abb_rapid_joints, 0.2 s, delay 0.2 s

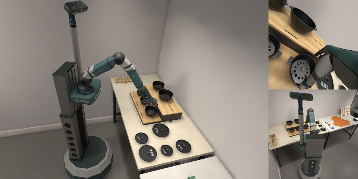R joints -8 47 103 -7 -1, 648 99 121, 0 -1 -100, 99 16 0, 72, tips 15 -13 123, 15 105 124, 6 43 74. Torso joints 753. Base. Camera 538 -1120 1151, -5 82 -57, 99 11 7
MoveAbsJ [-8.2,47.3,102.9,-7.1,-1.3], vmax, fine, tool0;
g_MoveTo 71.9;
Set_thumb [15.0,-12.6,122.8];
Set_index [15.3,105.2,123.7];
Set_middle [5.8,43.5,74.4];
Set_torso [753.3];
Set_base [0.0,0.0,0.0];

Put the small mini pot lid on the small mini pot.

MoveAbsJ [-4.8,46.1,102.1,-0.6,-6.3], vmax, fine, tool0;
g_MoveTo 44.8;
Set_thumb [15.1,6.0,124.9];
Set_index [15.3,84.5,125.6];
Set_middle [5.7,43.1,74.6];
Set_base [-0.1,0.0,0.0];
